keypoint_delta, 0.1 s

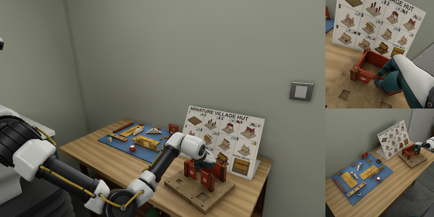R 137 561 768, -15 96 22, 78 -2 63, 0, tips 15 38 125, 16 55 126, 7 45 65, -10 42 57, -22 41 53. Base. Camera 665, -2 33 94, 100 5 0

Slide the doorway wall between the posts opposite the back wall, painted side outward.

R500507500496500497503500503t501507498i501492497r500499500l500500500 B500500500
